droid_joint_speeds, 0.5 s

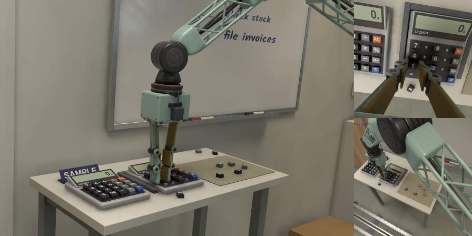R joints 22 61 70 0 49 68, 935 -360 846, 0 0 -100, -100 -1 0, 28. Torso joints 151. Base. Camera 1763 560 1248, -68 -71 -19, -73 68 8

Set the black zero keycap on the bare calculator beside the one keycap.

[0.01, -0.10, 0.10, 0.00, 0.00, -0.01, 0.84, 0.000, 0.000, 0.000, 0.000]
